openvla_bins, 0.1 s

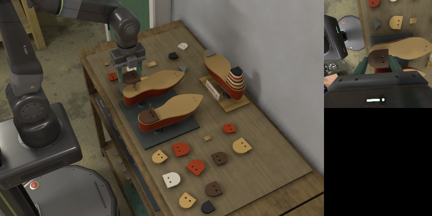R -114 -112 1258, -1 65 76, 89 -34 30, 60. Base. Camera 1919, 0 -66 -76

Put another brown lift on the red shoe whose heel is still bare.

128 129 129 128 128 128 116 128 128 128
